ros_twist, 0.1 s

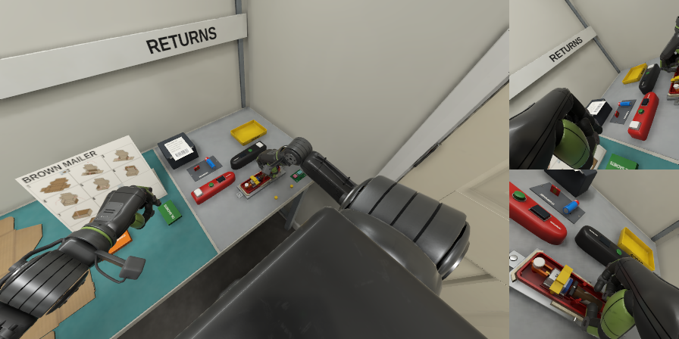R 390 -353 25, -1 1 -100, 100 1 -1, 9, tips 18 29 106, 18 65 107, 6 43 73, -10 40 65, -21 39 59. L 406 15 180, 33 -35 -88, -63 61 -48, 0, tips 21 -44 80, 17 -47 124, 6 -44 74, -10 -40 66, -22 -38 60. Base. Head -39 52. Camera 80 -48 594, 49 -39 -78, -62 -78 0

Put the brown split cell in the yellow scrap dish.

right_twist: {linear: {x: -0.003, y: -0.001, z: -0.038}, angular: {x: 0.00, y: 0.00, z: 0.00}}
right_gripper: {position: 0.011}
right_thumb: {thumb_x: 0.000, thumb_y: 0.000, thumb_z: 0.000}
right_index: {index_x: 0.000, index_y: 0.000, index_z: 0.000}
right_middle: {middle_x: 0.000, middle_y: 0.000, middle_z: 0.000}
right_ring: {ring_x: 0.000, ring_y: 0.000, ring_z: 0.000}
right_little: {little_x: 0.000, little_y: 0.000, little_z: 0.000}
left_twist: {linear: {x: 0.000, y: 0.000, z: 0.000}, angular: {x: 0.00, y: 0.00, z: 0.00}}
left_gripper: {position: 0.000}
left_thumb: {thumb_x: 0.000, thumb_y: 0.000, thumb_z: 0.000}
left_index: {index_x: 0.000, index_y: 0.000, index_z: 0.000}
left_middle: {middle_x: 0.000, middle_y: 0.000, middle_z: 0.000}
left_ring: {ring_x: 0.000, ring_y: 0.000, ring_z: 0.000}
left_little: {little_x: 0.000, little_y: 0.000, little_z: 0.000}
cmd_vel: {linear: {x: 0.000, y: 0.000}, angular: {z: 0.00}}
head: {pan: 0.00, tilt: 0.00}
